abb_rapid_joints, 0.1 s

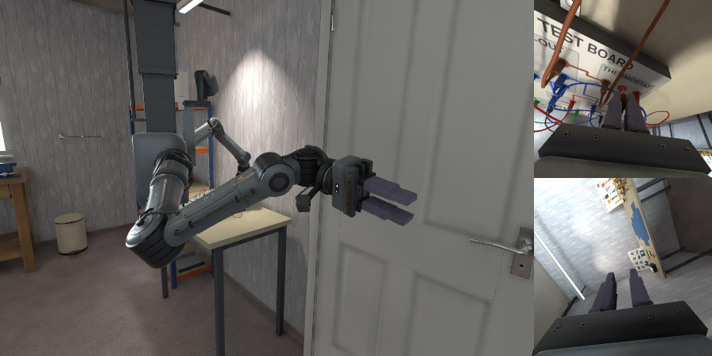R joints -29 69 62 99 -25 -70 1, 382 -847 1232, 31 -94 -16, 19 22 -96, 25. L joints -52 137 0 87 -43 61 -23, 377 483 885, -41 -34 -85, 64 -77 0, 11. Torso joints 355. Base. Camera 61 -1154 1355, 31 93 -20, 95 -31 2
T_ROB_R: MoveAbsJ [-28.9,69.4,61.9,99.5,-24.6,-70.0,1.4], vmax, fine, tool0;
T_ROB_R: g_MoveTo 25.5;
T_ROB_L: MoveAbsJ [-51.5,136.7,-0.2,86.6,-42.9,60.7,-22.5], vmax, fine, tool0;
T_ROB_L: g_MoveTo 11.4;
Set_torso [354.6];
Set_base [0.0,0.0,0.0];

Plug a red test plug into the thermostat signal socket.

T_ROB_L: MoveAbsJ [-52.5,136.3,0.2,86.5,-42.4,60.0,-22.3], vmax, fine, tool0;
T_ROB_L: g_MoveTo 0.2;
Set_base [0.1,0.1,0.0];
